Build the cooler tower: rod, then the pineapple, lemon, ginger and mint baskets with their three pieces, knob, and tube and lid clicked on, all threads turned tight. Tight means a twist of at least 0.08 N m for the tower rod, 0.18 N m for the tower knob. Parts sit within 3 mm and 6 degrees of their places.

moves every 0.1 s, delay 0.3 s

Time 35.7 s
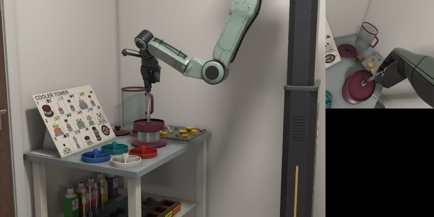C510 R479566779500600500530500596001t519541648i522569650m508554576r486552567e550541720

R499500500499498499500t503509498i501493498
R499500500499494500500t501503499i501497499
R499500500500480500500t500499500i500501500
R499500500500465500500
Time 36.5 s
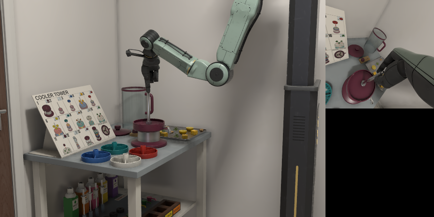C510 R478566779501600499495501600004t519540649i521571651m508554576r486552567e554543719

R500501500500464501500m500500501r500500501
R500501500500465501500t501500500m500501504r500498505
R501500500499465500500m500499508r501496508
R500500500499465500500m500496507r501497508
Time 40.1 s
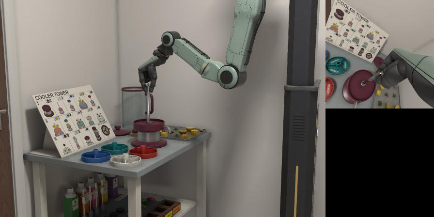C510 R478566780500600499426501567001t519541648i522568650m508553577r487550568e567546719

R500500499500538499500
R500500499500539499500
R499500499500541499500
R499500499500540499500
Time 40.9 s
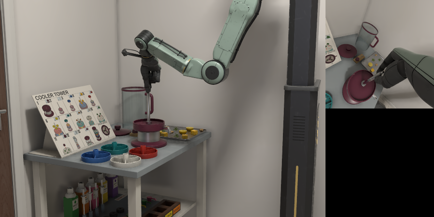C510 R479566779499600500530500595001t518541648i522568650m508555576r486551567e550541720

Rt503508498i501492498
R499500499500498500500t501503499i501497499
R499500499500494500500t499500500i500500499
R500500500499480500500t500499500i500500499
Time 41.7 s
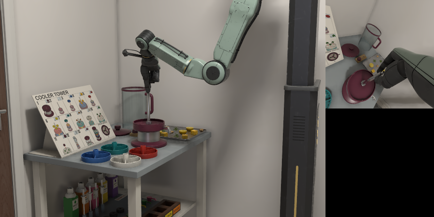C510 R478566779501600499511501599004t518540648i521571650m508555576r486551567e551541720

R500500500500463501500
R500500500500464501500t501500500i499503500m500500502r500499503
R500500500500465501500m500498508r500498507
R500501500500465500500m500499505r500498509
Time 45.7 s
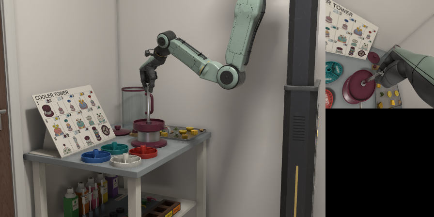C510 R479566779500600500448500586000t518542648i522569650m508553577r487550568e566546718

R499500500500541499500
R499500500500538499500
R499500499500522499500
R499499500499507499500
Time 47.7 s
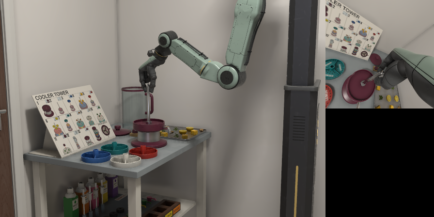C510 R478566779501600500429501571007t518537648i521575650m508553579r487550572e567546718

R500500500499464500500m500500503r500500502
R499500500499463500500m500500503
R499500500499462500500
R500500500499460500500m500500502
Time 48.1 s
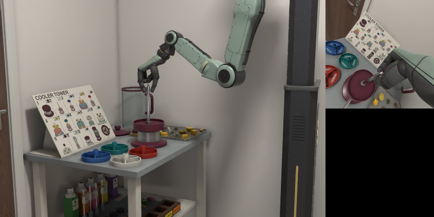C510 R478566779501600500403500523007t519537648i521575650m508553586r487549579e566545723

R500500500499457500500
R500499500499468500500
R500499500499486500500
hold
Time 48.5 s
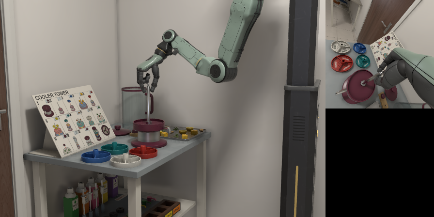C510 R478566779500600501407500463007t519537648i521575650m508552589r487549579e560541734

hold
hold
Rt500499500i500499500
R500501501500501499500t500503500i500496500
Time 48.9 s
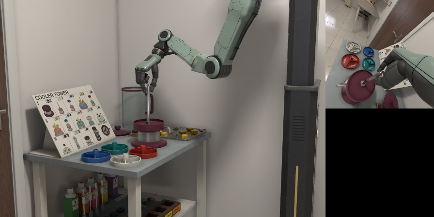C510 R478566779500600500417500445007t519537648i521575650m508552590r487549579e555538740

R500500500500503499500t500504500i500495500
R500500499500504500500i501494500
R500500499500503500500t500504500i501494500
R500500500500503500500t501500500i500497499
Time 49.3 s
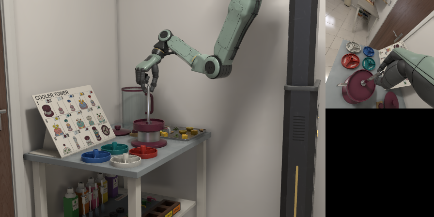C510 R478566780501600500416500446005t519538648i521573650m508552590r487549579e555538740

R500500500500503500500t501505499i501494498m500500498r500500499
R500500500500503500500t502509497i502490496m500499496r500500496
R500500500500506500500t502511497i502489496
R501500500500521500500t502512496i502488496m500500496r500500496
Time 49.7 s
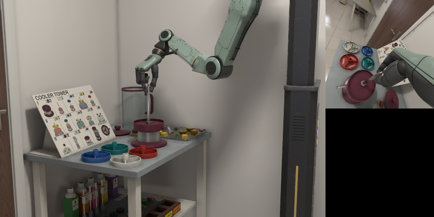C510 R478566779500600500413500450002t519540649i521570651m508552590r487549579e555538739

R501500500500536500500m500500496r500500497
R501499499501540500500t502511497m500500496r500500497
R501499499501539500500m500500496r500501497
R500500500501538500500
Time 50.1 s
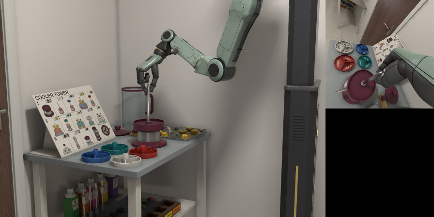C510 R478566779501600499404501472000t519541648i522569650m508552585r487549575e558540736

R500500500501537500500t504511497m500500496r500501497
R501500499501536500500
R501500499501535500500i501489497m500501497r500501497
R500500499501535500500
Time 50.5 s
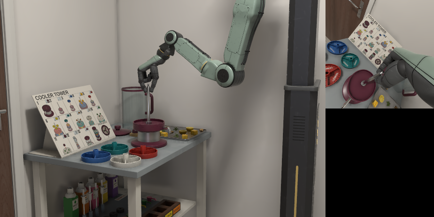C510 R478566779501600499405501532000t518541648i522569650m508552580r487550571e566545724

R500500499500535499500
R500500500500536499500i502489496m500501499r500501499
R500500500501537499500
R500500499501537499500
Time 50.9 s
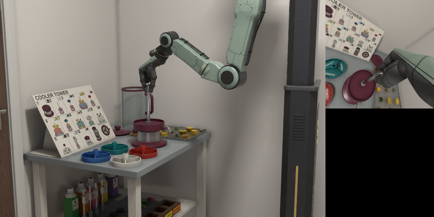C510 R479566779500600500436500577000t518541648i521569651m508553577r487551568e567546718

R500500499500539499500
R499500499500541499500
R499500499500539499500
R499500499500525499500
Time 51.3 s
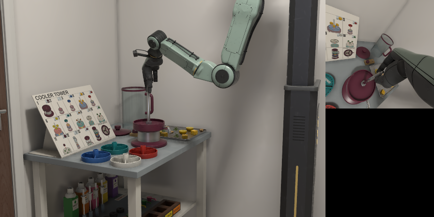C510 R479566779500600500487500599001t518541648i522569650m508554576r487552568e560545718

hold
R500499500t505511497
hold
hold
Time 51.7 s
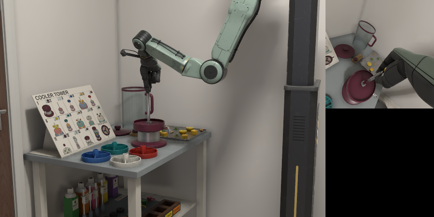C510 R479566779500600501533500595001t518541648i522569650m508554576r487552568e548540720

hold
hold
R499499499
hold
hold
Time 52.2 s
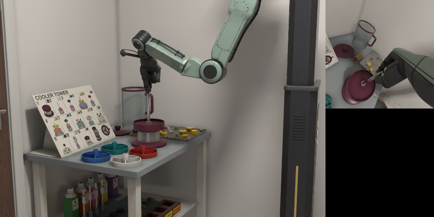C510 R479566779500600500532500595001t519541648i522569650m508554576r487552568e548540720

R499499500499499500500t504508498i501492498
R499499500499494500500t501503499i500497499
R499499500500480500500t500499500i500501500
R500500500500465500500
R500500500500460501500t500499500
R501500500500461501500t500499500i500501500
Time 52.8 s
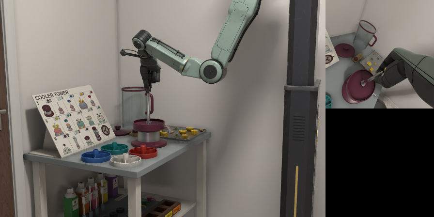C510 R479566779501600499529500596001t519541648i522570651m508554576r487552568e548540720

R501500500500461501500t500497500i500503500
R500500500500463501500t500497500
R500500500500464501500t500498500i499503499m500500502r500499502
R500500500500464500500m500501505r500498506
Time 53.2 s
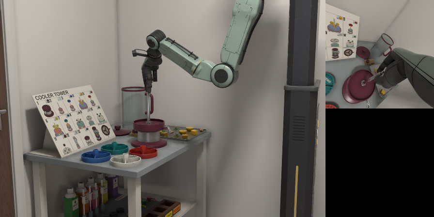C510 R478566779501600500473501596004t519540648i522571651m508554576r487552568e561545718

R500501500499465500500m500499505r500497508
R500501500499465501500t501500500i500501500m500499508r500498508
R500500500499465501500m499500505r500499506
R500500501499464500500m499502504r500500504
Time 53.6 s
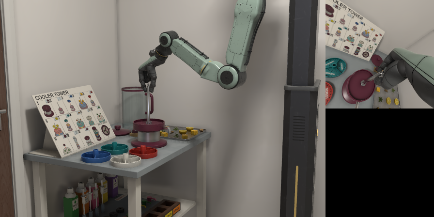C510 R478566779501600501425501566008t519537648i521575650m508554578r487550570e567546719

R500500501499463500500m500500503
R500500500499462500500m500500502
R500500500499460500500m500500502
R500500500499457500500m500500502
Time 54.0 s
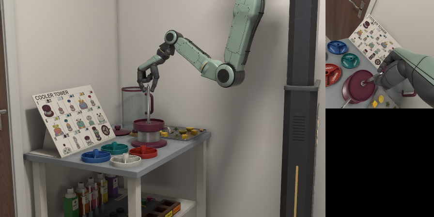C510 R478566779501600501401501517008t519537648i521575650m508554585r487548579e565545725

R500500500499466500500
R500500500499484499500
Rm500499501
hold
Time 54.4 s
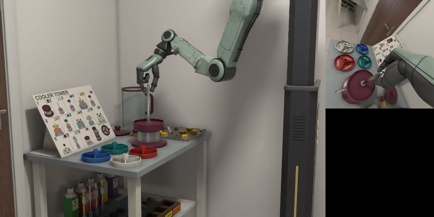C510 R478566779500600501410500456008t519537648i521575650m508554588r487548579e557539737

hold
hold
hold
R500501501
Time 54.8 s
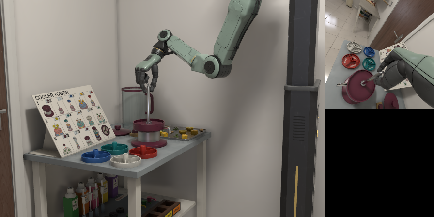C510 R478566779500600500417500444008t519537648i521575650m508553589r487548579e554537741

hold
hold
hold
R500500500500502500500t500502500i500498500
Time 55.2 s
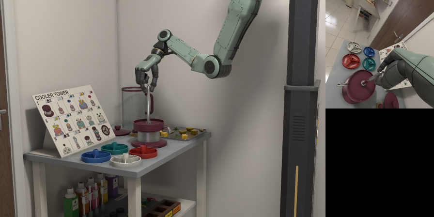C510 R478566779501600500417500444008t519537648i521575650m508552590r487548579e554537741

R500500500500503500500t500504500i500497500
R500500499500503500500i500497500
R500500499500503500500t500503500i500496500
R500500500500503500500t500501500i500496500
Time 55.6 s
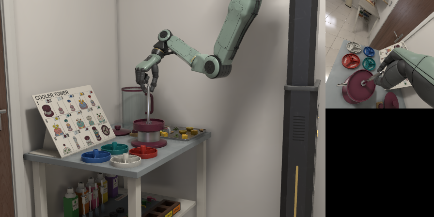C510 R478566779500600500416500445007t519537648i521575650m508552590r487548579e555537740

R500500500500504500500t500498500i500496500
R500500500500504500500t500501500i500499500
R500500500500506500500t501506498i501496498m500500498r500500499
R500500500500520500500t501511497i501492497m500499496r500500496
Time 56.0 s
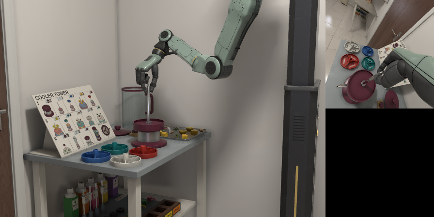C510 R478566779501600500414500449002t519540649i521571650m508552590r487548579e555538739

R501500500500535500500t501511497i501490497
R501499500501540500500i501491497m500500496r500500496
R500500499501540500500m500500496r500500497
R500500500501538500500t503509498i502490497m500500496r500500497
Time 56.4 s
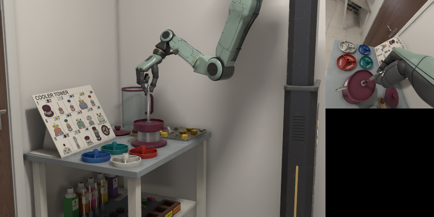C510 R478566779501600499407501464001t519541648i522570649m508552588r487549578e558540736

R500500500501537500500m500500496r500501497
R500500500501536500500
R501500499501535500500t504510497i501492497m500500496r500501497
R501500499501535500500
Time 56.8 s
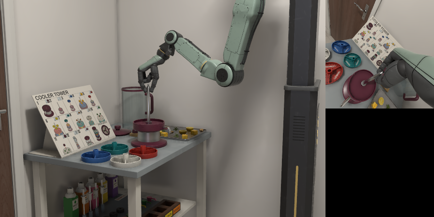C510 R478566779501600499403501524000t517542648i522569649m508552583r487549573e566545724

R500500499501535500500m500501497r500501497
R500500500500536499500
R500500500500537499500
R499500499500537499500i501491497m500501498r500501499
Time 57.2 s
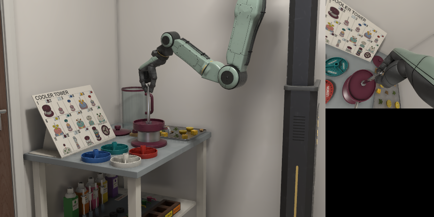C510 R479566779500600500430500572000t518542648i522570650m508552578r487550570e567546718

R499500499500539499500
R500500500500541499500
R500500499500539499500
R499499499500524498500
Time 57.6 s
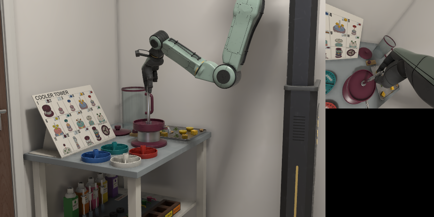C510 R479566779500600499480500598001t518542648i522570650m508553577r487551568e560545718

R499499500500508498500
R500499500
hold
hold
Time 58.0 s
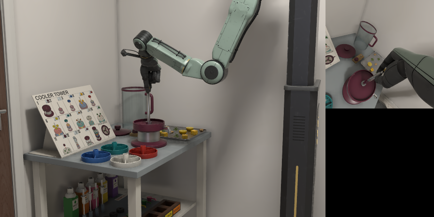C510 R479566779500600500531500595001t518542648i522570650m508554575r487551568e548540720

hold
Rt505510497
hold
hold
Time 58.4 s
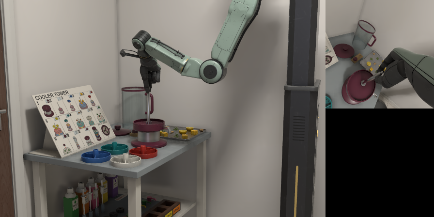C510 R479566779501600500532500595001t518542648i522570650m508554575r487551568e548540720

R500499500499499500500t502505499i500496499
R500498500499495500500t499500500i500499500
R500499500500479500500t500499500i500501500
R500499500500464501500
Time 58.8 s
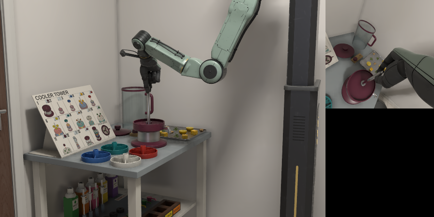C510 R479566779501600500532500595001t519542648i522570650m508554575r487551568e548540720

R501499499500459501500t500499500i500501500
R501499500500461501500i500501500
R500500500500462501500t500498500
R499501500500470501500
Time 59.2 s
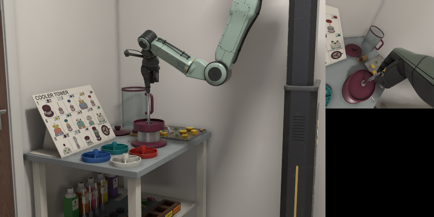C510 R478566779501600499502501600003t518540648i522571650m508554575r487551568e555543719

R500501500500485501500t500499500
R500500500i500501500m500500502r500499501
Rt501499500i500502500m500499506r500498506
Ri499502500m500499505r500497508
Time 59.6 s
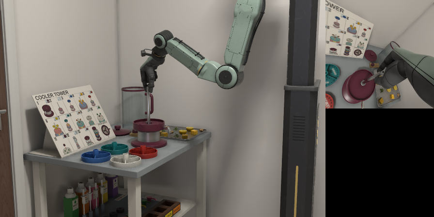C510 R479566779501600500449501586005t518539648i522572650m508554575r487551568e565546718

R500500500500501500500t501503500i500497500m500499512r500498511
R500500500500502500500t501504500r500499507
R500500500500503500500i500496500
R500500500500504500500t500501500i500496500
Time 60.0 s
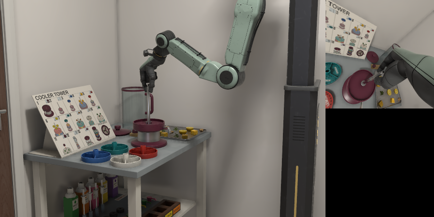C510 R478566779500600500446500584007t519538648i521574650m508553580r487549573e566546718

R500500500500504500500t500502499i500497499
R500500500500503500500t501507498i501493498m500500497r500501497
R500501500500503500500t502511497i502490496m500499496r500500496
R500500500500503500500t501510497
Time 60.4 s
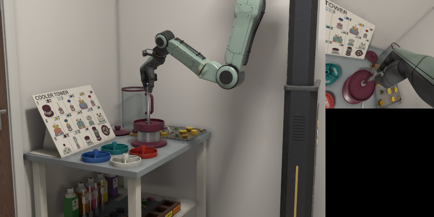C510 R478566779500600500450500587002t519540649i521571650m508553589r487548580e565546717

R500500499500510500500t501511497m500500496r500500497
R500500499500524500500i501490497m500500496r500500497
R500500500500534499500m500500496r500500497
R500500500500539499500t503509498m500500496r500501497
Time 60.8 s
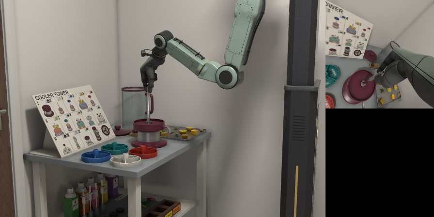C510 R479566779500600500454500589000t519541648i522569650m508552586r487548576e565546717

R501500499500542499500m500500496r500501497
R501500499500536499500
R501500499500518499500t506510497m500501497r500501497
hold
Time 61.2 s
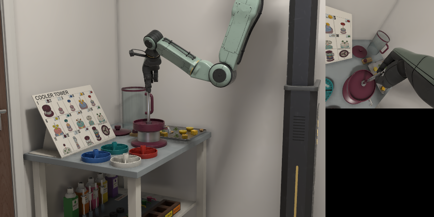C510 R478566779500600500500500600000t517542648i522569650m508552581r487549572e556543719

R501500499500500500500
Rt507510498m500501498r500501498
R500500500
Rt504506498i501494498m500500499r500501500
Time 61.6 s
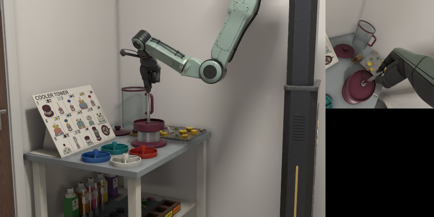C510 R479566779500600500532500595000t516542648i522569650m508553577r487550569e548540720

Rt500501500i500499500m500499501r500499501
Rt500499500i500501500
hold
Rt501499500i500501500
Ri500501500
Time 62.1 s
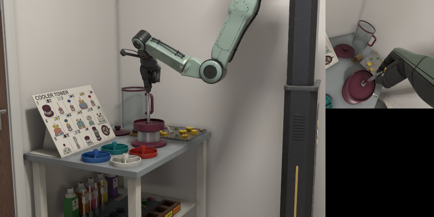C510 R479566779500600500532500595001t516541648i522570650m509553576r487551568e548540720

Rt500496500i499504500
Rt501492500i498509499m500498504r500499505
Rt502489500i498512499m500499508r500499506
Rt503490500i499511500m500501506r500498507
Rm500500504r500499506
Rm499500503r500500505
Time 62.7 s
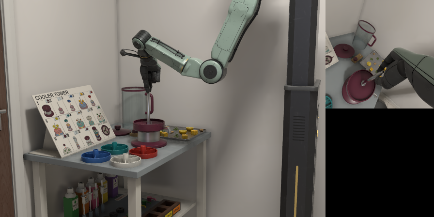C510 R479566779500600500532500595008t516537648i521575650m509553577r487550569e548540720

R503502499m499500503
R511509497500498502500m500500503
R519516496501495504500m500500503r500500501
R523523496502492507500m500500503
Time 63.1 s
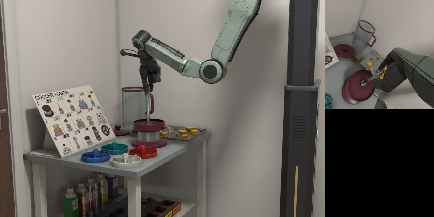C510 R479566779500600500532500595022t519527648i520586650m508552585r487548578e548540720

R520527498503489510500
R511531502503487511500
R501532504502487511500
R494533503501488512500
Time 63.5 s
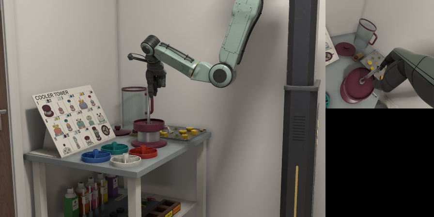C510 R485573778494600501525500597023t519527648i520586650m508552588r487549580e560545716

R490533502501487512500
R488533502501487512500
R488532501500488511500
R489529501500490510500
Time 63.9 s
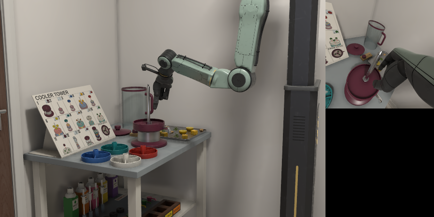C510 R486587779477597501506501600023t519527648i520586650m508552589r487548580e577548710

R492523501500493507500
R496512501500497504500
R498504500
hold
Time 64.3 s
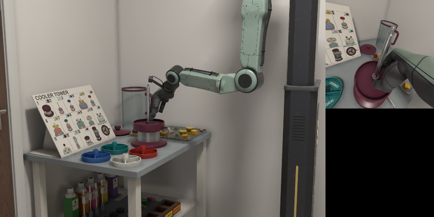C510 R481601779463593495487500599023t519527648i520586650m508552589r487548580e583548707

Rt500499501
hold
Rt500503500i500496500r500500499
Rt500502500i500498500r500499500
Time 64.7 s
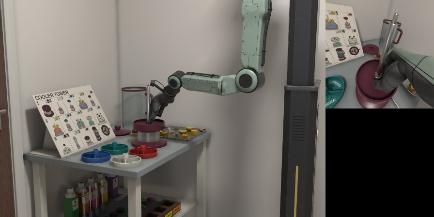C510 R480604779460591493484500599022t520527648i520586650m508552589r487548580e584548707

R500502500500502500500t500505500i500496500r500500501
R499502500500503500500i500495500r500500501
R499502500500504499500t500505500
R499502500500504499500t499505500i500495500
R499502501501503500500t499505500i500495500
